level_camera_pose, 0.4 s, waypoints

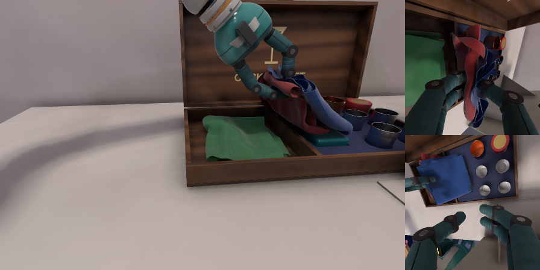R 312 -26 277, -30 95 2, 95 30 -6, 22, tips 0 -20 146, 12 19 146, -12 20 147. L 140 88 344, 71 70 7, 70 -72 7, 0, tips 0 10 146, 12 -7 147, -12 -7 147. Base. Head 3 29. Camera 203, 0 48 88, 100 0 0
R578494319470595502595530494022t500500500i500500500m500500500 L535522336571570507570428507000t500500500i500500500m500500500 B500500500 E500500

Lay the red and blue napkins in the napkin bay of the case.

L517530334571570507570428507000t500474486i500520490m500521490
